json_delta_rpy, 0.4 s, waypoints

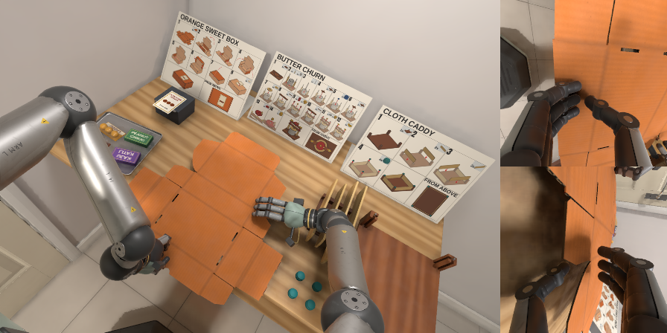R 655 -63 51, -16 87 -46, -36 38 85, 43, tips 0 -31 145, 23 30 147, 0 30 147, -23 30 147. L 387 122 3, 46 0 -89, 89 0 46, 5, tips 0 11 142, 23 -12 145, 0 -12 145, -23 -12 145. Base. Camera 210 -106 828, 59 17 -79, 50 -85 19

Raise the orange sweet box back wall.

{"right": {"position": {"x": 2.9, "y": 41.4, "z": -4.2}, "rotation": {"roll": 2.4, "pitch": 0.6, "yaw": -0.5}, "thumb": {"thumb_x": 0.0, "thumb_y": -0.4, "thumb_z": 0.1}, "index": {"index_x": 0.0, "index_y": -0.1, "index_z": 0.1}, "middle": {"middle_x": 0.0, "middle_y": -0.1, "middle_z": 0.1}, "ring": {"ring_x": 0.0, "ring_y": -0.1, "ring_z": 0.1}}, "left": {"position": {"x": -0.1, "y": 0.6, "z": -0.5}, "rotation": {"roll": -0.1, "pitch": 0.2, "yaw": 0.1}, "grip": 0.14, "thumb": {"thumb_x": 0.0, "thumb_y": 6.9, "thumb_z": 2.4}, "index": {"index_x": 0.0, "index_y": -6.2, "index_z": 1.8}, "middle": {"middle_x": 0.0, "middle_y": -5.0, "middle_z": 2.0}, "ring": {"ring_x": 0.0, "ring_y": -5.0, "ring_z": 2.0}}, "base": {"forward": 0.1, "left": 0.1, "turn_left": 0.0}}
